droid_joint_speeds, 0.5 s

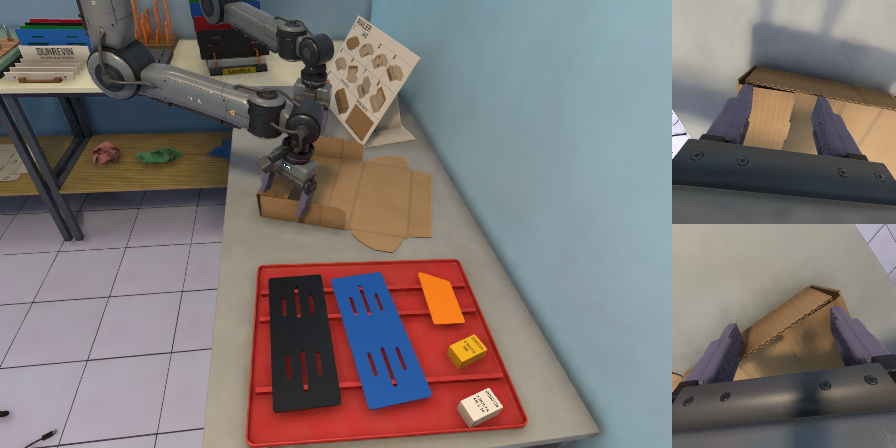R joints -10 -1 -4 94 -2 -98 -65, 314 -215 67, -25 0 -97, -91 34 23, 94. L joints -12 4 -29 102 4 -93 -64, 299 86 99, -7 0 -100, 100 2 -7, 64. Torso joints 618. Base. Camera 555 -939 657, -12 74 -66, 98 20 5

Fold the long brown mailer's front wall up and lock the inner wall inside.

[0.00, 0.00, 0.00, 0.00, 0.00, 0.00, 0.00, 0.00, 0.05, -0.21, -0.05, -0.40, -0.01, -0.03, 0.05, 0.32, 0.000, 0.000, 0.000, 0.000]
